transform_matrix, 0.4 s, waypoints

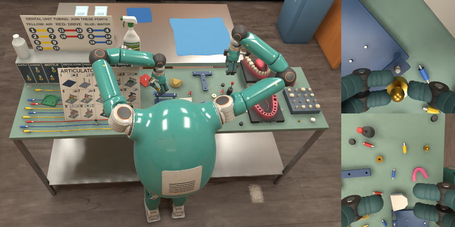R 294 -329 309, 0 0 -100, -99 13 1, 30, tips 0 -24 130, 12 23 130, -12 23 130. L 370 21 103, 0 0 -100, 79 62 0, 13, tips 0 17 129, 12 -13 131, -12 -14 131. Base. Camera -715 210 1387, 57 -15 -81, -17 -98 6
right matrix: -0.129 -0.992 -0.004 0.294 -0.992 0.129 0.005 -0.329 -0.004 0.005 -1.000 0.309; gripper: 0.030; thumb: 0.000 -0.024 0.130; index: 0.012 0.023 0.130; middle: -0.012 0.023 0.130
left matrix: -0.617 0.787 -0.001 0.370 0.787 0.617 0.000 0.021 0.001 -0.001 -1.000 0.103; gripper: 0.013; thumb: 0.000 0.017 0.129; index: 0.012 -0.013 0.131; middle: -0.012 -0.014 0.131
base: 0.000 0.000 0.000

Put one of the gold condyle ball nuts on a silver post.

right index: 0.012 0.022 0.130; middle: -0.012 0.022 0.130
left matrix: -0.825 0.564 -0.014 0.366 0.565 0.825 -0.003 0.025 0.010 -0.010 -1.000 0.083; gripper: 0.000; thumb: 0.000 0.014 0.128; index: 0.012 -0.010 0.129; middle: -0.012 -0.009 0.128
